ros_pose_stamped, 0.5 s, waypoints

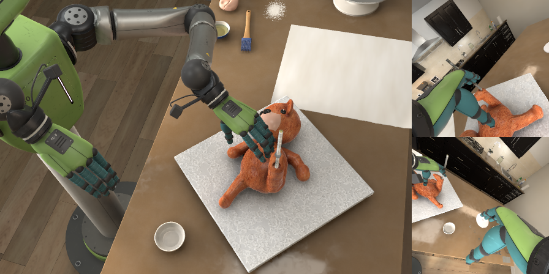R 444 -129 421, 0 0 -100, 100 8 0, 96, tips 15 -12 123, 21 106 124, 4 106 125, -13 107 122, -28 104 102. L 636 166 242, 34 -5 -94, -93 15 -34, 96, tips 15 12 123, 21 -106 124, 4 -106 125, -13 -107 122, -28 -104 102. Camera 917 -314 1183, -35 41 -84, 83 55 -8
right_pose: {position: {x: 0.4444, y: -0.1293, z: 0.4213}, orientation: {x: -0.678, y: -0.735, z: -0.001, w: 0.001}}
right_gripper: {position: 0.0960}
right_thumb: {thumb_x: 0.0149, thumb_y: -0.0120, thumb_z: 0.1231}
right_index: {index_x: 0.0211, index_y: 0.1056, index_z: 0.1242}
right_middle: {middle_x: 0.0039, middle_y: 0.1063, middle_z: 0.1253}
right_ring: {ring_x: -0.0126, ring_y: 0.1067, ring_z: 0.1216}
right_little: {little_x: -0.0281, little_y: 0.1043, little_z: 0.1022}
left_pose: {position: {x: 0.6363, y: 0.1657, z: 0.2418}, orientation: {x: -0.637, y: 0.751, z: -0.131, w: 0.115}}
left_gripper: {position: 0.0960}
left_thumb: {thumb_x: 0.0151, thumb_y: 0.0122, thumb_z: 0.1230}
left_index: {index_x: 0.0215, index_y: -0.1065, index_z: 0.1240}
left_middle: {middle_x: 0.0041, middle_y: -0.1064, middle_z: 0.1250}
left_ring: {ring_x: -0.0126, ring_y: -0.1066, ring_z: 0.1217}
left_little: {little_x: -0.0281, little_y: -0.1044, little_z: 0.1022}

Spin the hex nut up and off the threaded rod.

right_pose: {position: {x: 0.4439, y: -0.1279, z: 0.4215}, orientation: {x: -0.677, y: -0.736, z: 0.000, w: 0.000}}
left_pose: {position: {x: 0.6463, y: 0.1742, z: 0.2430}, orientation: {x: -0.637, y: 0.751, z: -0.131, w: 0.113}}
left_thumb: {thumb_x: 0.0150, thumb_y: 0.0119, thumb_z: 0.1231}
left_index: {index_x: 0.0213, index_y: -0.1067, index_z: 0.1243}
left_middle: {middle_x: 0.0038, middle_y: -0.1068, middle_z: 0.1250}
left_ring: {ring_x: -0.0126, ring_y: -0.1069, ring_z: 0.1215}
left_little: {little_x: -0.0282, little_y: -0.1043, little_z: 0.1022}
